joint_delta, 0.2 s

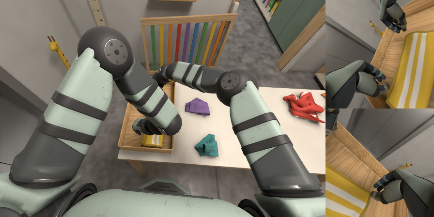R joints 97 -8 48 56 18 -29 -82, 543 117 85, -2 -6 -100, 15 99 -7, 8, tips 13 27 105, 17 48 106, 3 48 105, -11 46 102. L joints 118 -13 45 120 66 -6 95, 371 109 87, -3 -6 -100, -42 -90 6, 13, tips 13 -24 104, 18 -48 105, 4 -52 105, -10 -49 102. Torso joints 747. Base. Head 5 58. Camera 124 7 686, 52 5 -85, 9 -100 0

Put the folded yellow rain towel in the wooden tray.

R483494492485492502496492t500505500i500494500m500495500r500497500 L480492486485496512501492t500497500i500505500m500505500r500505500 B500500500
